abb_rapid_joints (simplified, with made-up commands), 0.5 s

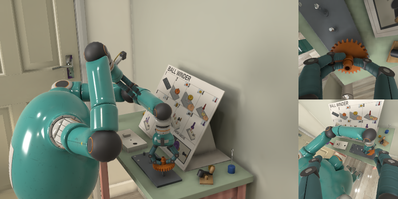R joints 66 97 21 126 -42 88 -40, 222 -197 1336, 44 60 -67, 55 -77 -32, 126, tips 0 -75 146, 12 74 147, -12 74 147. L joints 103 5 -72 70 -90 90 61, 390 -174 965, -1 -1 -100, 91 -41 0, 14, tips 0 18 129, 12 -14 131, -12 -14 131. Torso joints 480. Base. Camera -35 -1433 1722, 27 90 -33, 96 -29 -3
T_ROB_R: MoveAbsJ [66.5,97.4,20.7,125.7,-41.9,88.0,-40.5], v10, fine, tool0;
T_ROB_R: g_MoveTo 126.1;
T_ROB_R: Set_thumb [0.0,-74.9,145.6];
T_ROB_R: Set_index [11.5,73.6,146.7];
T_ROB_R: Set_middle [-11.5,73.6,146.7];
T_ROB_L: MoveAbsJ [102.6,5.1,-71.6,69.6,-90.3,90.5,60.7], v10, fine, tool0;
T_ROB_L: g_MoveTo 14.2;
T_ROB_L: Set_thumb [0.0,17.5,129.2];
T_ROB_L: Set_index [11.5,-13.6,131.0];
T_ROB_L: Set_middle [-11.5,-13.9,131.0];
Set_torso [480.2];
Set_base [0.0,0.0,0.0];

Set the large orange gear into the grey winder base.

T_ROB_L: MoveAbsJ [101.9,5.1,-71.4,69.0,-89.7,90.4,60.0], v10, fine, tool0;
T_ROB_L: g_MoveTo 0.6;
T_ROB_L: Set_thumb [0.0,6.0,123.3];
T_ROB_L: Set_index [11.5,-2.3,124.5];
T_ROB_L: Set_middle [-11.5,-2.1,123.8];
Set_base [-0.1,-0.1,0.0];
